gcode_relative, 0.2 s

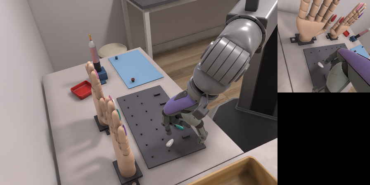R 753 -124 858, 1 19 -98, -5 -98 -19, 43, tips 15 5 121, 15 90 121, 6 36 87, -8 32 78, -19 33 70. Base. Camera 1126 35 1312, -64 -47 -61, -52 85 -11

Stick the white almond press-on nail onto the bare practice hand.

G91 G1 X0.1 Y0.1 Z-2.2 A-1.1 B0.1 C-1.6 S43.0
